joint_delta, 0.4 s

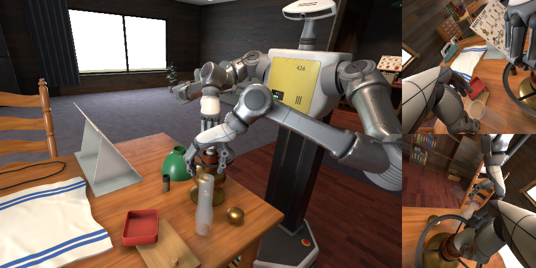R joints 55 38 -50 130 50 -84 39, 544 -10 1004, 1 -1 -100, 66 75 0, 31, tips 15 27 134, 25 74 135, 7 75 135, -11 70 132. L joints 53 45 -45 113 54 -74 31, 662 111 988, 0 0 -100, -80 61 0, 58, tips 13 -14 134, 25 -88 135, 6 -88 135, -11 -89 132. Torso joints 727. Base. Camera 1005 504 1317, -57 -72 -40, -79 61 5

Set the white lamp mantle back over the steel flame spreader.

R487500495495493517486485t498516496i499490497m500495498r500500500 L500500500500500500500501t500500500i500500500m500500500r500500500 B500500500
